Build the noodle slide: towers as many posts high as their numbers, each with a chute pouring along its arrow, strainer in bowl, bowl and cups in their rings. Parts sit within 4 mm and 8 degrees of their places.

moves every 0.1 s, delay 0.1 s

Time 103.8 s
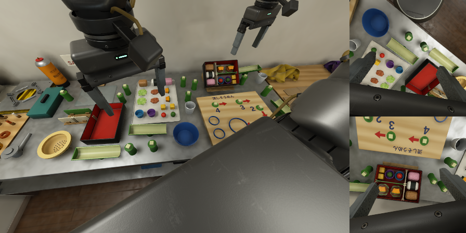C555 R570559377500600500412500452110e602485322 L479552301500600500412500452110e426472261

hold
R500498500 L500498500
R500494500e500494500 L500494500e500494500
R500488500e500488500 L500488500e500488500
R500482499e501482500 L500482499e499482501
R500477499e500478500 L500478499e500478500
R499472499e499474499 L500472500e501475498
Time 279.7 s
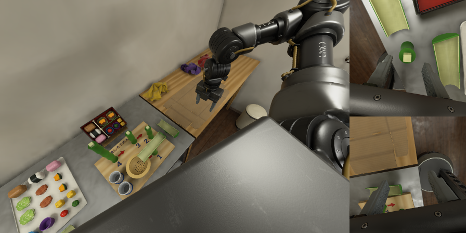C555 R539619353500600500577500436070e595529356 L381657186500600500473500596054e385554134

L500511499
L500524499
R500500500 L500535500e493519506
L500536500e492519508
L500529500e486508511
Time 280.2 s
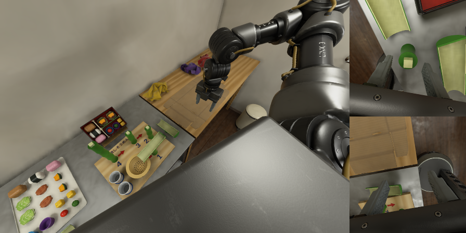C555 R539619353500600500577500436070e595529356 L381666185500600500473500596054e382560136

L499518498e472488524
L500510499e460475536
L501507501e467481532
L502504502
hold
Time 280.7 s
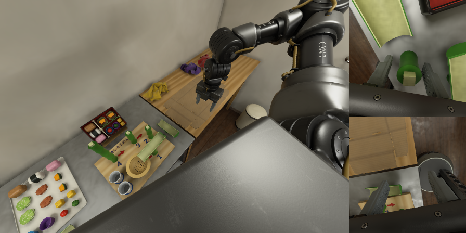C555 R539619353500600500577500436070e595529356 L381674185500600500473500596054e369554147

L501500499500500500470
hold
hold
hold
hold
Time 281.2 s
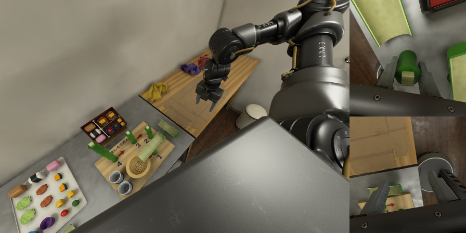C555 R539619353500600500577500436070e595529356 L381674185500600500473500596035e369554148

hold
hold
hold
Re500501500 L500486500e506490494
Re499501500 L500470500e511478489
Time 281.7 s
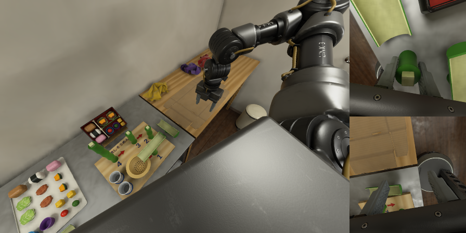C555 R539619353500600500577500436070e595529356 L381673186500600500473500596035e370553148

L500452500e519467482
L501446502500501500500
L500456510500507500500
L499474519500515500500
L497489527500520500500
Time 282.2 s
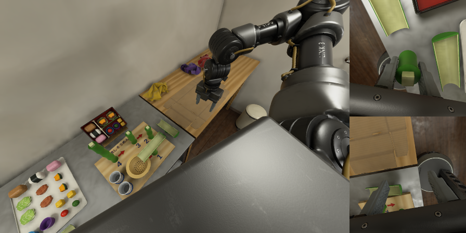C555 R538619353500600500577500436070e594529357 L381654188500600500478500598035e375542143

L496495530500522500500
L497497531500522500500
L498497530500522500500
L499497530500521500500
L499497530500521500500
